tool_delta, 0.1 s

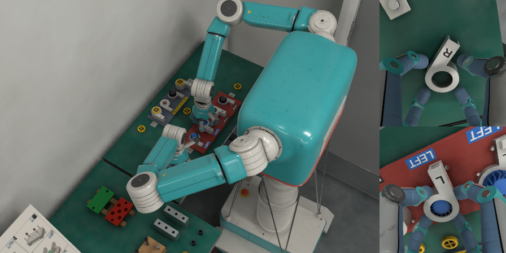R -33 1583 1084, -1 100 -1, -98 0 21, 34, tips 0 -25 121, 24 0 121, 0 22 121, -24 0 121. L -133 1596 898, 0 100 0, 98 0 -20, 51, tips 0 32 123, 32 0 123, 0 -32 123, -32 0 123. Base. Camera 2415, -5 83 56, 100 6 0

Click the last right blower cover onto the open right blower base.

R499500513500500500485t500518492i473500486m501474485r528500486 L500499500500500500499t500500500i500500500m500500500r500500500 B500500500
